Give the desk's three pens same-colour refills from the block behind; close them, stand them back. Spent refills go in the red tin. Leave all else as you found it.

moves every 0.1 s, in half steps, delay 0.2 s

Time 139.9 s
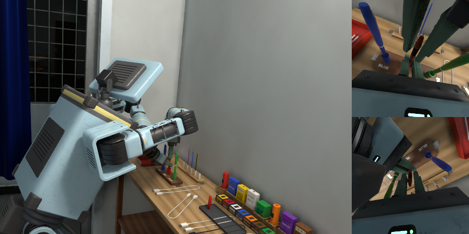C512 R506639647500600500480500598018e518572573 L507651648565557550561500421009e444573676

R498500501500396500500e502506499
R500500500499430498500
R500502500500472500500
R500502500500494500500
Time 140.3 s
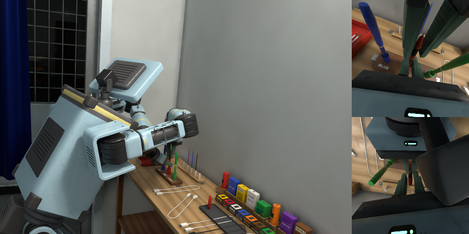C512 R505639647500600501417499556018e519575572 L507651648565557550561500421009e444573676

hold
hold
hold
R500500500500500500482
hold
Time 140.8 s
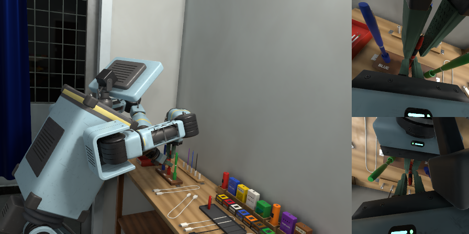C512 R505639647500600501414500551018e519575572 L507651648565557550561500421009e444573676

hold
hold
R500502500500518500500
R500502500500560500500
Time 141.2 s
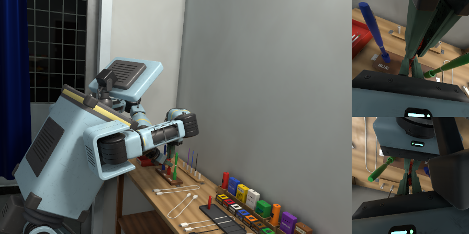C512 R505639647500600501414500551009e519575572 L507651648565557550561500421009e444573676

R500502500501594502500
R500502500499606502500
R500502500498608501500
R500502500500610500500
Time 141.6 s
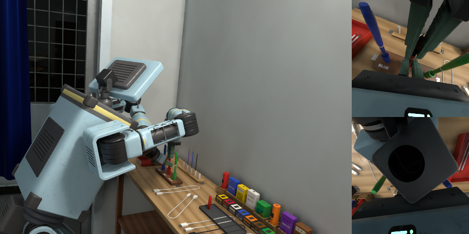C512 R505639647500600501450499586009e519574572 L507651648565557550561500421009e444573676

R500502500500610500500e492482502
R500502500499610502500
R500502500498592501500
R502502501500550500500
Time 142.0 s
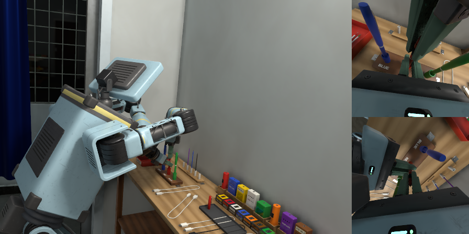C512 R505639647500600500529499596009e517571572 L507651648565557550561500421009e444573676

hold
hold
R502500499500502500510 L500502500500500500500
hold
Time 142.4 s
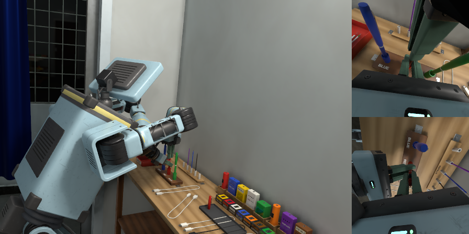C512 R505639647500600500558500581009e516569573 L507651648565557550561500421009e444573677

hold
hold
R501500502500498500500
R500492500500488500500
R498480501500476500500
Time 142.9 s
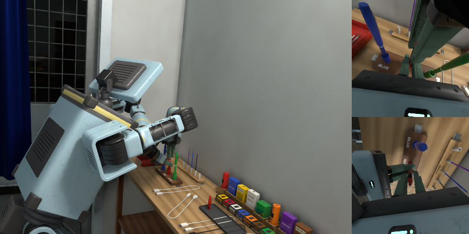C512 R506639647500600500559500581019e517569573 L507651648565557550561500421009e444573677

R500456500500450500500
R502434499500424500509
R510432483500410500500
R520444461499402498500
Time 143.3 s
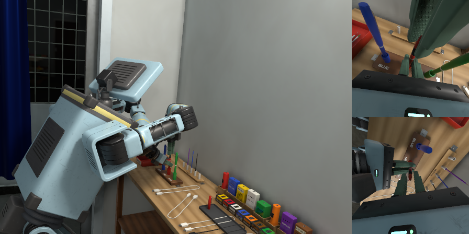C512 R505632647500600500533500594020e517568572 L507651648565557550561500421009e444573676

R536466436499404498500e536486436
R547488418500412500500e546496414
R553496408500416500500
R553498408500416500500
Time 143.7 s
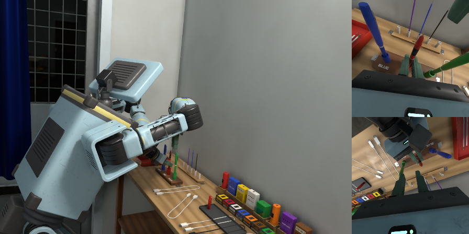C512 R511622637501600501463500593028e521564563 L507651648565557550561500421009e444573676

R551498408500416500500
R551498408498416501500
R553498408498416499500
R553496408499414498500e513514407
